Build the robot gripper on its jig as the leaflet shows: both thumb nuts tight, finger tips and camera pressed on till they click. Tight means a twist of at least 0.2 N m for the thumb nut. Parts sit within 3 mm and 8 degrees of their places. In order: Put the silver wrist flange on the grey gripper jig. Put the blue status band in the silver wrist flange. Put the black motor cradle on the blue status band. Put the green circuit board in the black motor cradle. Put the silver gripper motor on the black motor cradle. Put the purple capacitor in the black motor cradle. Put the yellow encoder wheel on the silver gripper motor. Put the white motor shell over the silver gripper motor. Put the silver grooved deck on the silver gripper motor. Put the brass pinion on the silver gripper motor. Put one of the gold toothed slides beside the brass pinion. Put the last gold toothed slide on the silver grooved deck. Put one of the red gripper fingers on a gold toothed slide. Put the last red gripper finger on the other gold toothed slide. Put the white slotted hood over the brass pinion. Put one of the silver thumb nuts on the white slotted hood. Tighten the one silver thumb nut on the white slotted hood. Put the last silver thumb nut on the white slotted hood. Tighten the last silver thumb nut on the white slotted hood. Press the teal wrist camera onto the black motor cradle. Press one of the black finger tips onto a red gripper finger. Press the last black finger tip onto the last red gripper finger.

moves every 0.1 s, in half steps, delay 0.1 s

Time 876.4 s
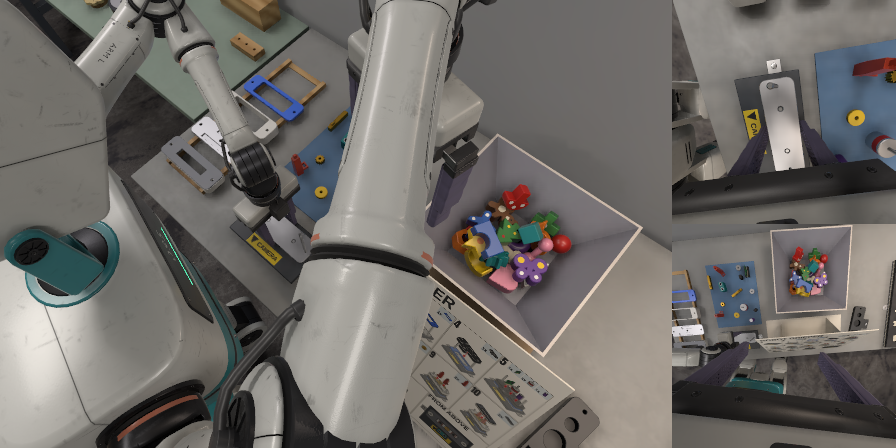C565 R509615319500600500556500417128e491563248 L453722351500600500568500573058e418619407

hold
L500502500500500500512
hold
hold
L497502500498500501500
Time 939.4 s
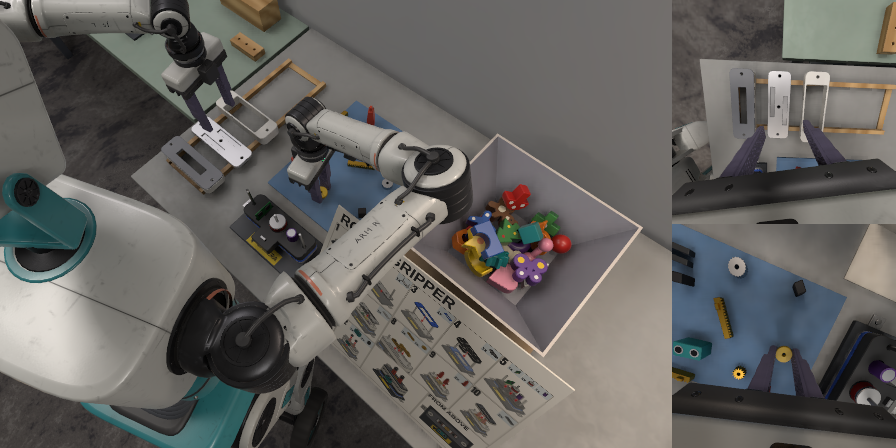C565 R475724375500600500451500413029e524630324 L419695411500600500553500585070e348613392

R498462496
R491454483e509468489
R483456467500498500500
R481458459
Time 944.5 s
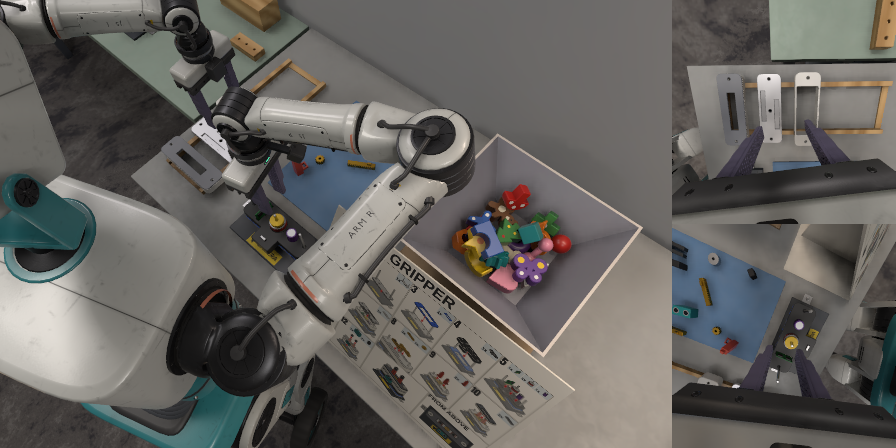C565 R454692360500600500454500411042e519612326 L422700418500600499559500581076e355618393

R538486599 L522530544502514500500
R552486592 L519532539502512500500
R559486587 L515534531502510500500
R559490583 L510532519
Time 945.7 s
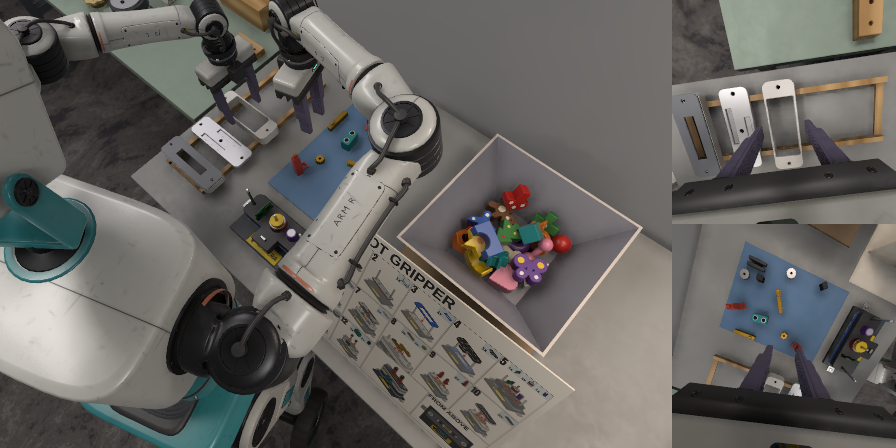C565 R474686397500600500454500411042e513615333 L428713429500600500567500574076e365627393

hold
L502514498
L504528496500502498500
L502530498
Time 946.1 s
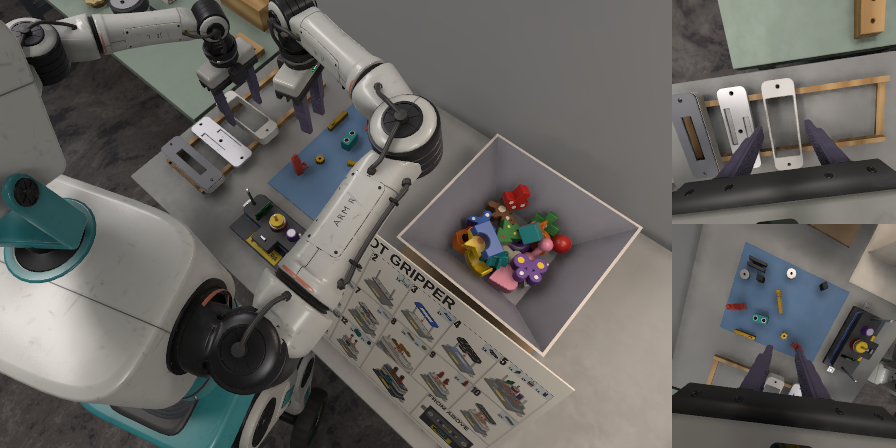C565 R474686397500600501454501411042e513615333 L428716429500600500568500574076e365629393

L500524500
L500514500
hold
hold
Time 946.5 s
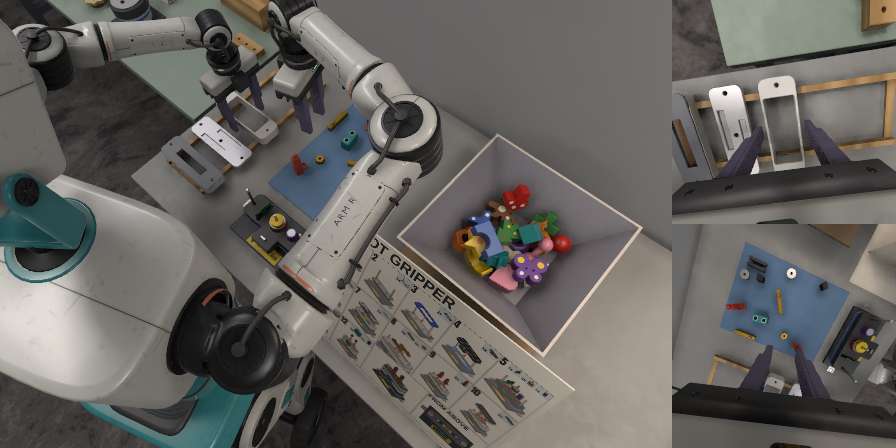C565 R474686397500600500454501411042e513615333 L428719429501600500568500573076e365630393

L500500500500500500460
L500500500500500500460
L500500500500500500460
L500500500500500500460
L500500500500500500490
L500500500500500500490
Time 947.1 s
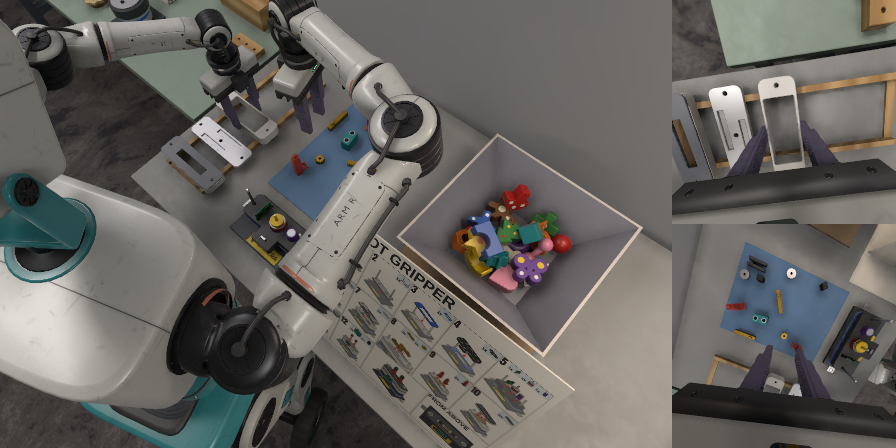C565 R474686397500600500454500411042e513615333 L428720429501600500568500573057e365630393

L500500500500500500490
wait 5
L500482500
L500462496
R500500500 L498452480
L497452462
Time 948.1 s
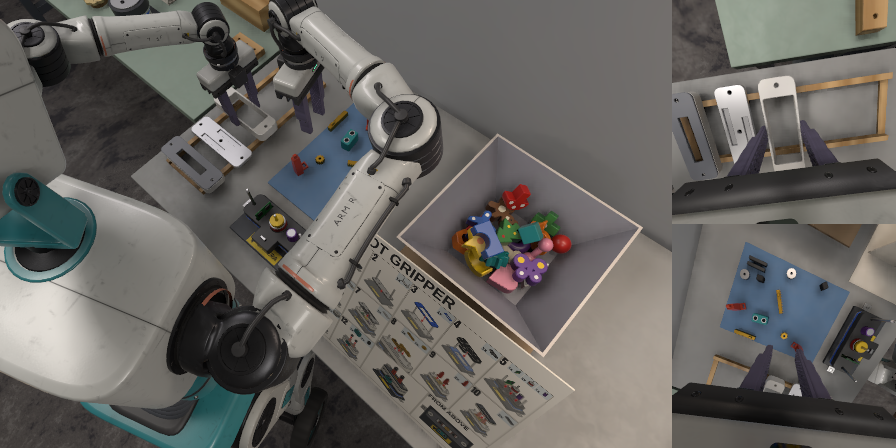C565 R474686397500600500454500411042e513615333 L428714428501600500568499573057e364628393

L498454452498500502500
L498458446e484464499
L497460444
L498460446
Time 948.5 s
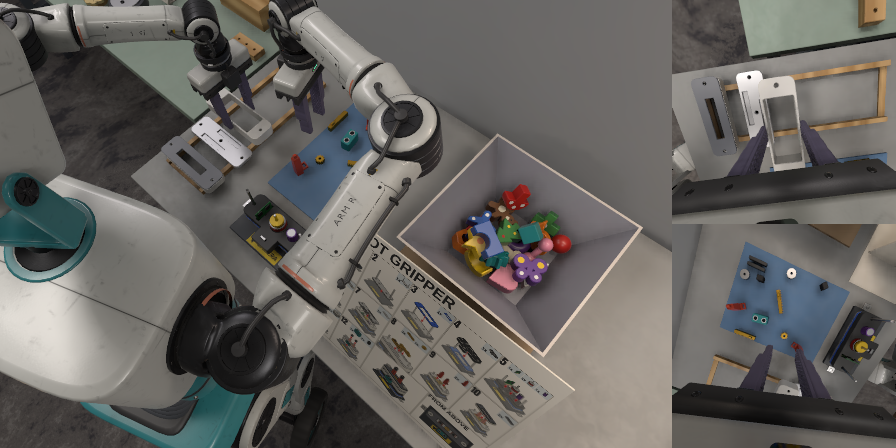C565 R474686397500600500454500411042e513615333 L428703415500600500568500573057e358618393

L498462446
L498462446
L498460446
L498462446
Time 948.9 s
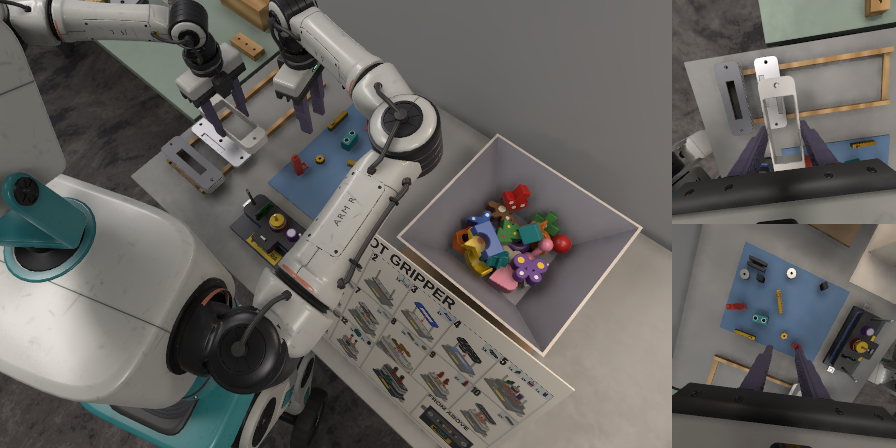C565 R474686397500600500454500411042e513615333 L427696405500600500568500573057e355614392

L501466444
L505466441
L509470441e509470491
L515474439e517474493
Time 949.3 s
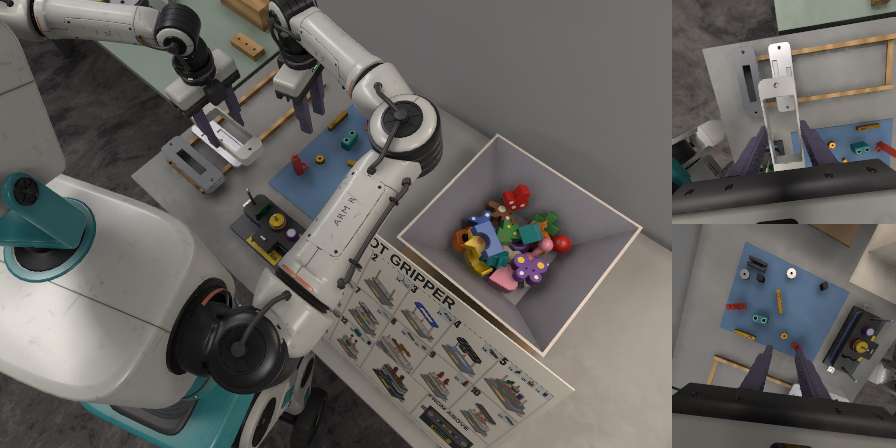C565 R474686397500600500454500411042e513615333 L428688392500600500568500573057e354609391

L524480430e530482494
L534484423
L545492416
L553500413500500500500
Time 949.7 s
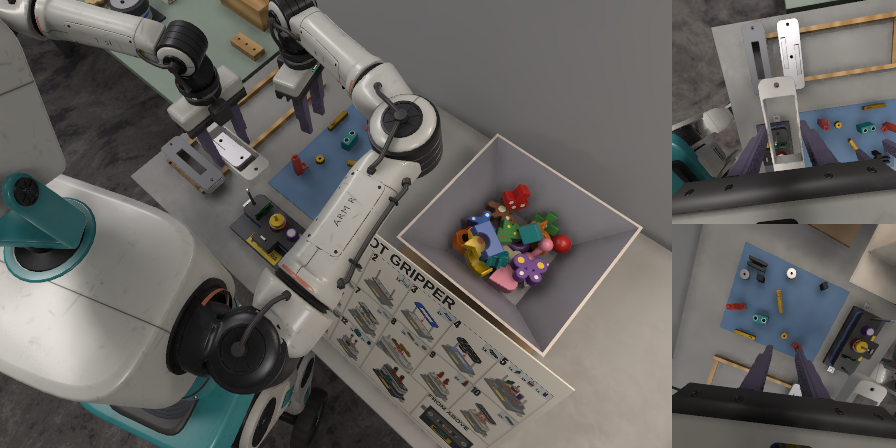C565 R474686397500600500454500411042e513615333 L434684376500600500568500573057e360604389

L561506413
L563510415
L558520423
L549526436e566508475
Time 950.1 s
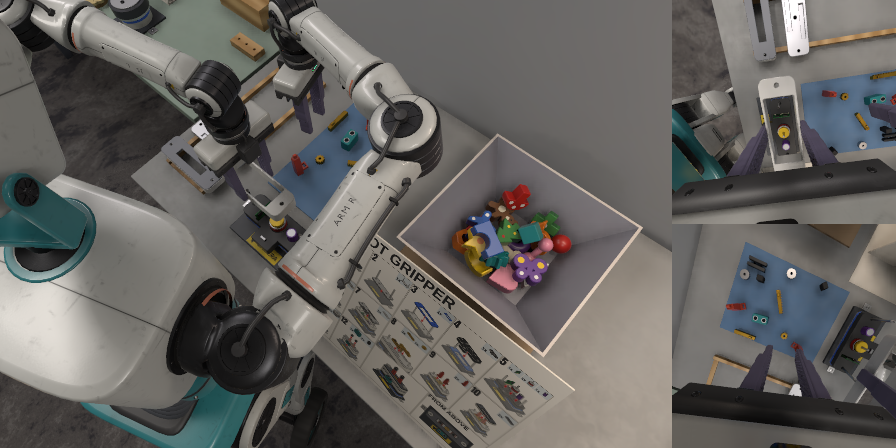C565 R474686397500600500454500411042e513615333 L449687356499600500568501573057e382604384

L529530464e541508483
Re498494500 L509528487
L500516500
L498506500
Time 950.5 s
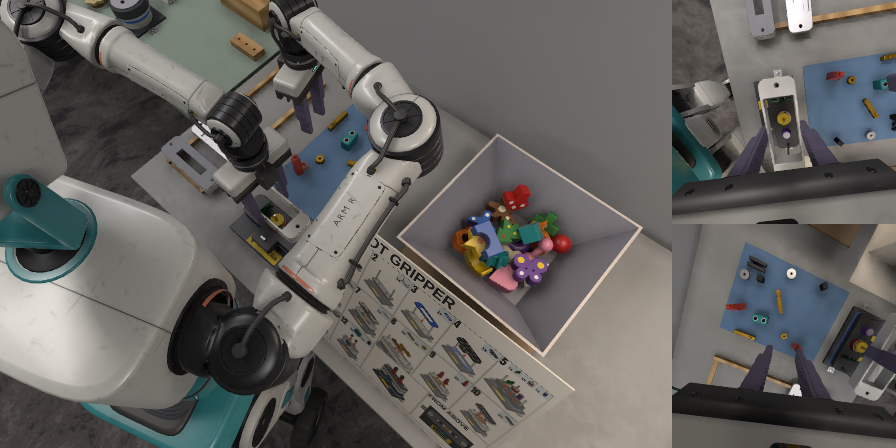C565 R474686397500600500454500411042e512614333 L453693351500600500568500573057e388605382

R500500500 L500502500
hold
L500500500
hold
L500500500
hold
L500500500
hold
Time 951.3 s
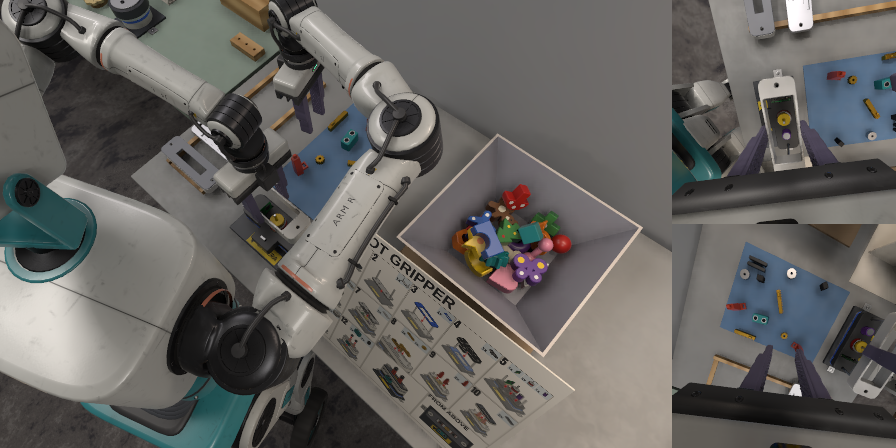C565 R474686397500600500454500411042e512614333 L453693351500600500568500573057e388606382

L500500500
L500506500
L500512498
L500514498
L500514500
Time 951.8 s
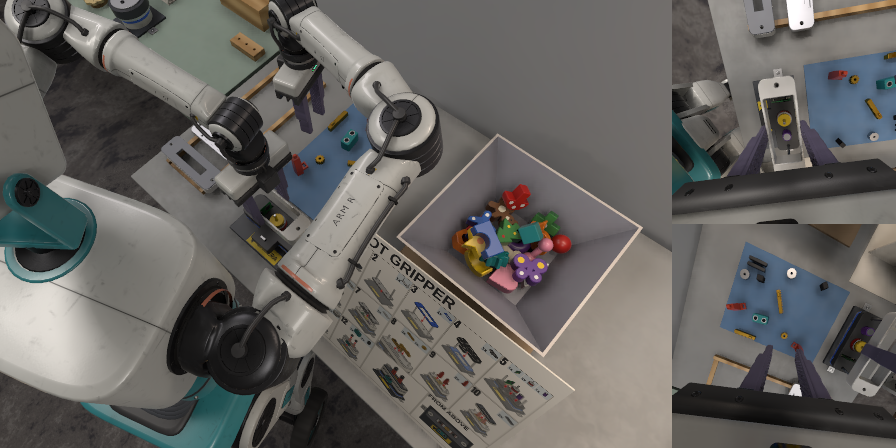C565 R474686397500600500454500411042e512614333 L453695351500600500568500573057e389607382

L500520500
L500528500
L498540500
L500550502
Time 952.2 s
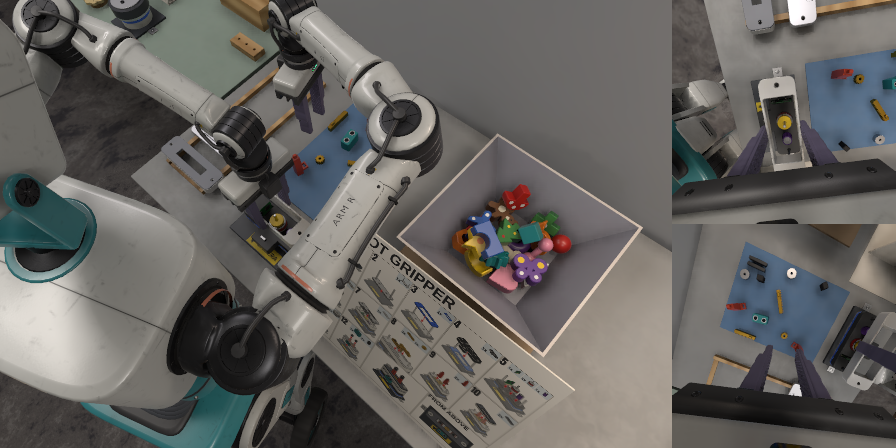C565 R474686397500600500454500411042e512614333 L453702351499600500568501573057e390610382

L500548500
L500538500
L500524500
L500514500
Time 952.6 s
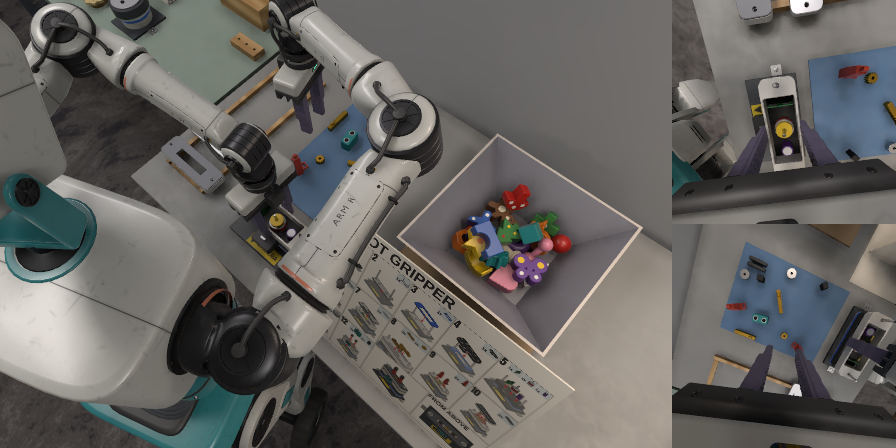C565 R474686397500600500454500411042e512614333 L453711351499600500568501573057e391615383

hold
L498502500
hold
hold
L498502500500500502513
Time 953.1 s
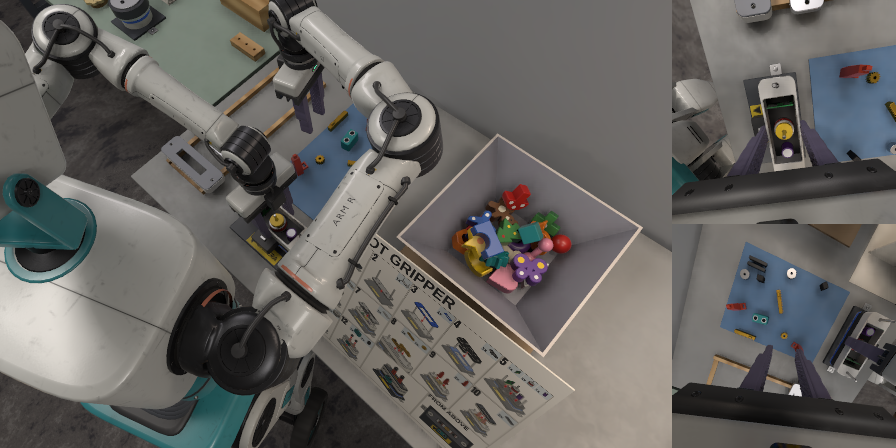C565 R474686397500600500454500411042e512614333 L453711351500600500568500573057e391615383

hold
L500500500
hold
hold
hold
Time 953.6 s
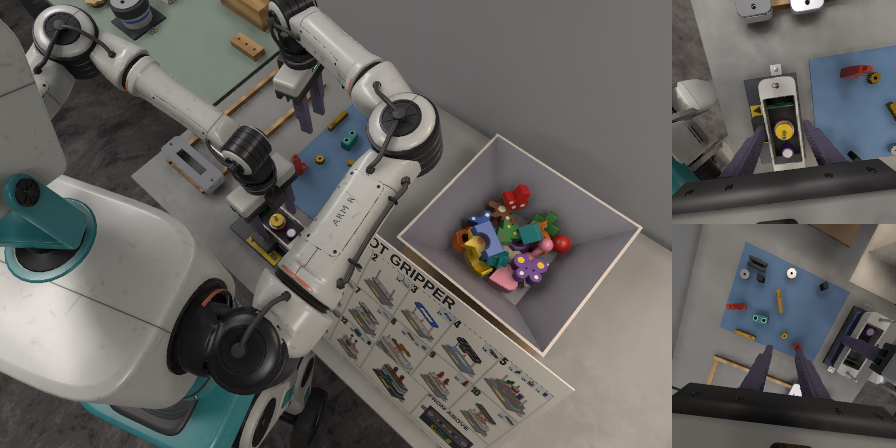C565 R474686397500600500454500411042e512614333 L453711351499600500568501573070e392615383

L500500500
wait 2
L500482500
L496462502500500500506
L479454518
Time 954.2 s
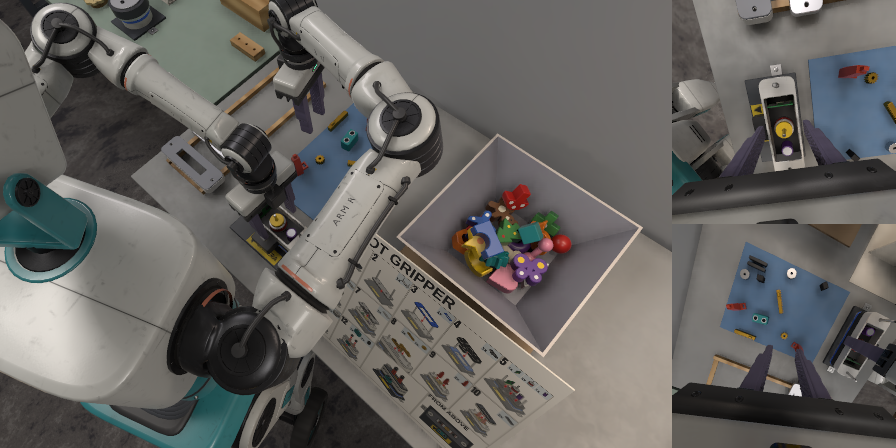C565 R474686397500600500454500411042e512614333 L453708351500600500568500573070e391614383

L461456537
L442478557
L429504570
L428516578500500500500e416498525
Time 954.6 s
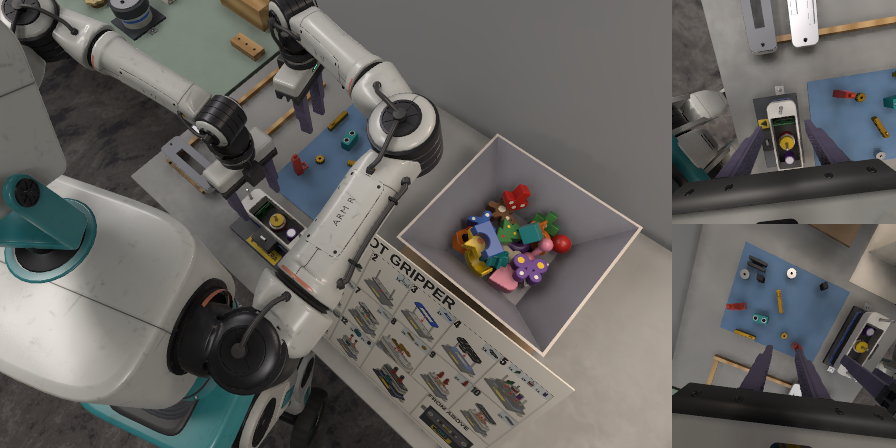C565 R474686397500600501454501411042e512614333 L441702362500600500568500573076e375610388

L435516584
L445514589
L449514592
L452514594
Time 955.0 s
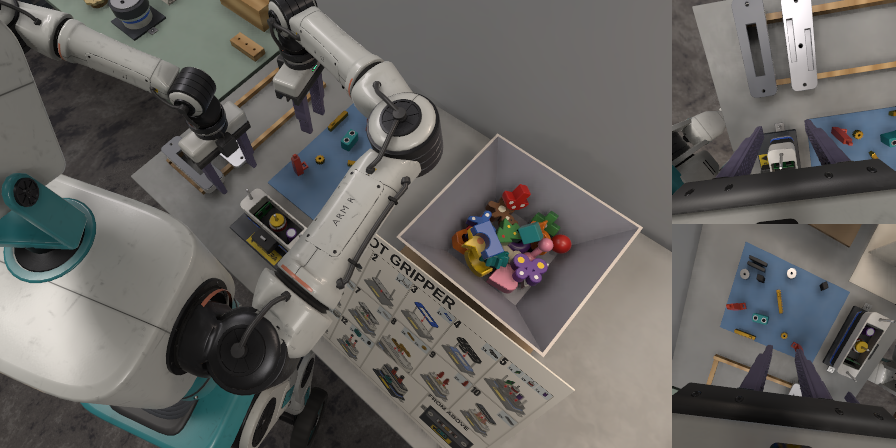C565 R474686397500600501454501411042e512614333 L428705382500600500568500573076e358611391

L454516596
L456514596
L456516594
L459522586
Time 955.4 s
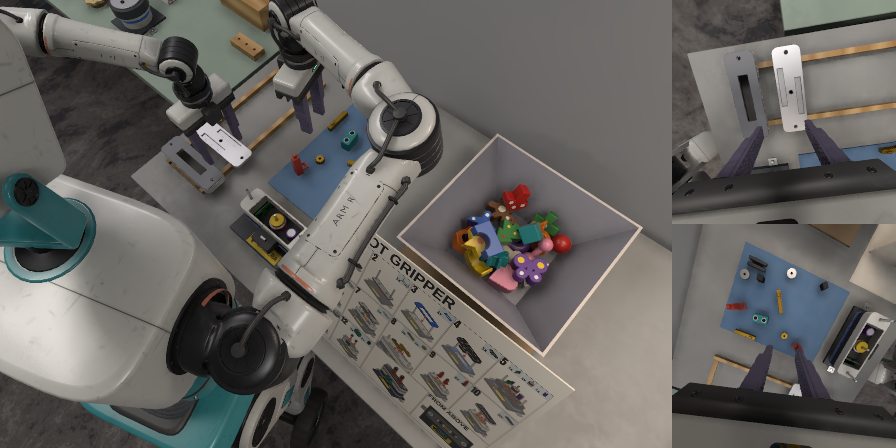C565 R474686397500600501454501411042e512614333 L417709402500600499568500573076e347616392

L466528573
L481532542
L495530514
L500518502
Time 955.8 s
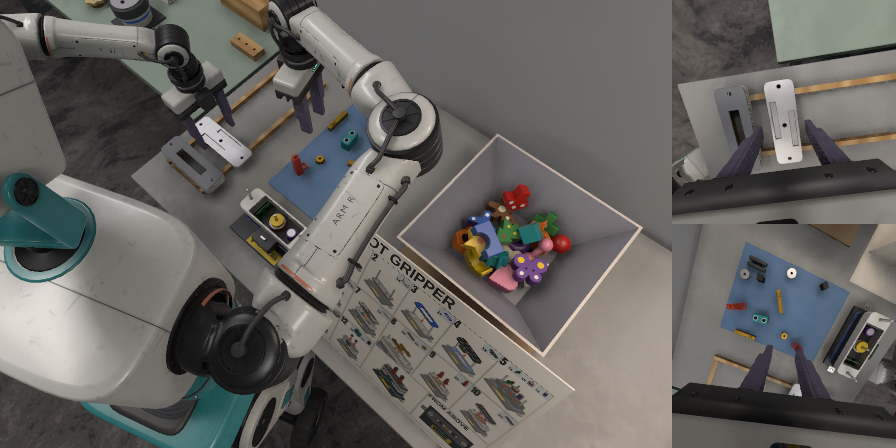C565 R474686397500600500454501411042e512614333 L412715413500600499568500573076e345621392

L500506500
hold
L502502500
hold
